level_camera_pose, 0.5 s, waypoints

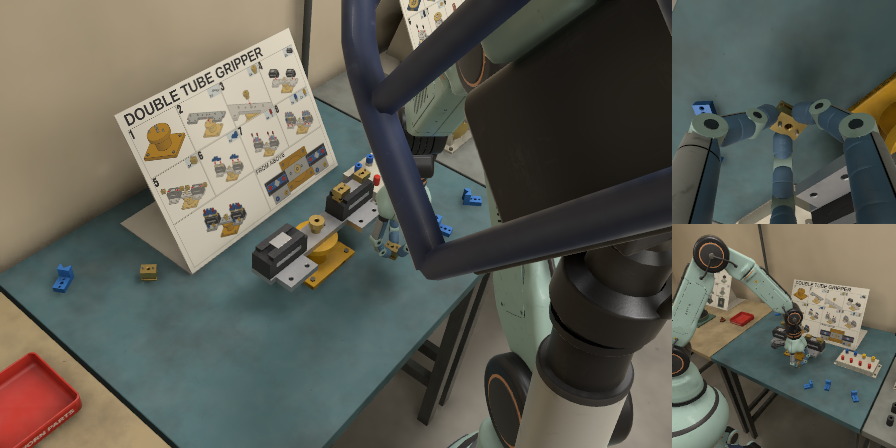R 173 830 826, 0 100 0, -89 0 46, 17, tips 0 -14 146, 15 8 147, -16 8 146. Base. Camera 889, 6 69 72, 100 -8 0
R543707457500600500411500546017t500500500i500500500m500500500 B500500500

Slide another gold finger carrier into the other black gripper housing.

R523690455500600499407499463002t500506497i487496494m512497495
